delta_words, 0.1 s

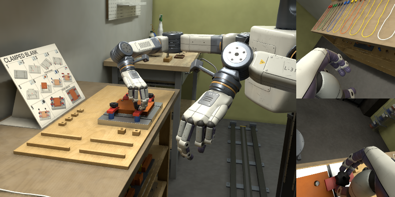R -25 408 1265, 2 100 -4, 55 -4 -83, 28, tips 15 25 126, 24 67 126, 7 67 127, -10 40 66, -21 39 60. L 112 327 703, -4 100 -1, 73 4 68, 32, tips 15 -23 124, 23 -70 126, 6 -70 125, -10 -40 66, -22 -39 59. Base. Camera 494, 1 29 96, 100 -3 0

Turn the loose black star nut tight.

R down 1 away 1 tipaway 0 close 17t504537483i497485494m499485491r500500497l501500497 L right 0 close 1t500500500m500500500r500500500l500500499 B500500500
